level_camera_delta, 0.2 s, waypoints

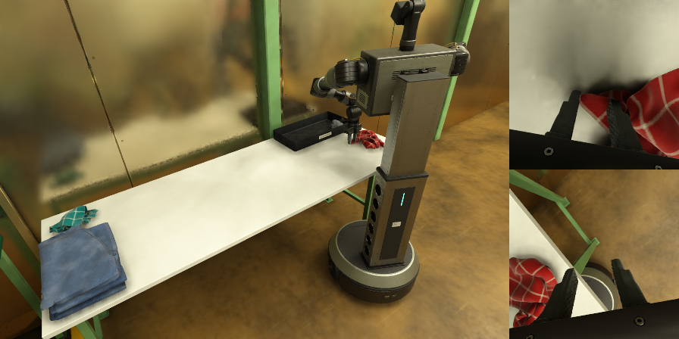R 883 793 1906, -9 98 15, 99 7 13, 43. L 578 950 1768, 5 100 3, 86 -6 50, 34. Base. Camera 964, -4 54 84, 100 7 0

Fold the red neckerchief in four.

R500500500 L501501501500500500499 B500500500
